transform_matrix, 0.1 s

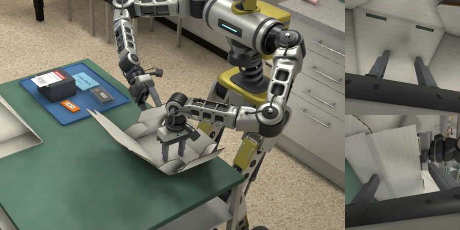R 423 -20 111, 12 86 -49, 4 49 87, 100. L 443 117 15, 0 -3 -100, 99 -10 0, 52. Base. Camera 1344 1138 1093, -55 -63 -56, -77 63 4
right matrix: -0.992 0.042 0.121 0.423 0.126 0.486 0.865 -0.020 -0.023 0.873 -0.488 0.111; gripper: 0.100
left matrix: 0.104 0.995 -0.001 0.443 0.994 -0.104 -0.029 0.117 -0.029 0.002 -1.000 0.015; gripper: 0.052
base: 0.000 0.000 0.000

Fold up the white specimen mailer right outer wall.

right matrix: -0.992 0.042 0.122 0.426 0.128 0.472 0.872 0.004 -0.021 0.881 -0.473 0.100
left matrix: 0.103 0.995 -0.007 0.442 0.994 -0.103 -0.038 0.118 -0.039 -0.003 -0.999 0.001
